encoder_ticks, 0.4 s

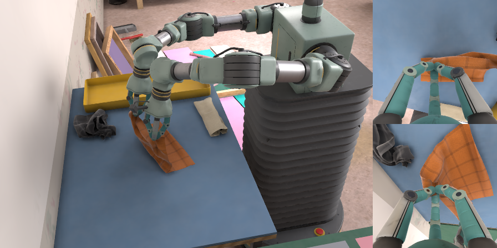R joints 92 4 -84 57 -131 100 70, 661 13 144, 25 9 -96, -67 74 -11, 1, tips 0 -7 147, 9 3 147, -7 5 147. L joints 114 23 -124 87 -103 77 -2, 611 163 144, 26 8 -96, 75 -65 14, 0, tips 0 5 147, 7 -6 146, -8 -6 148. Torso joints 311. Base. Camera 619 1151 961, -10 -78 -62, -98 16 -5
3090,2093,1087,2699,555,3180,2843,1,0,-7,147,9,3,147,-7,5,147,3346,2309,641,3039,872,2919,2024,0,0,5,147,7,-6,146,-8,-6,148,311,0,0,2048

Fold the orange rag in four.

3063,2052,1105,2605,536,3090,2832,9,0,9,137,-13,-7,133,13,-7,132,3316,2299,627,2990,824,2875,2035,10,0,-12,137,-11,6,133,14,8,132,311,0,0,2048
